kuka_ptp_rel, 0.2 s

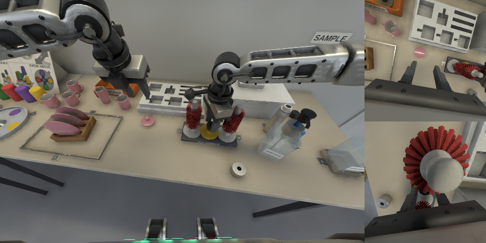R joints 95 34 -105 107 -89 78 -29, 414 -111 68, 0 0 -100, 98 19 0, 42. L joints 99 43 -88 116 -96 85 64, 443 126 186, 30 -8 -95, -16 -99 3, 44. Torso joints 416. Base. Head -1 50. Camera 117 -1 435, 64 -1 -76, -2 -100 0

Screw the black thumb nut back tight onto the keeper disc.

R: PTP_REL {A1 -0.43, A2 0.16, A3 0.57, A4 0.07, A5 -0.23, A6 0.40, A7 -20.16}
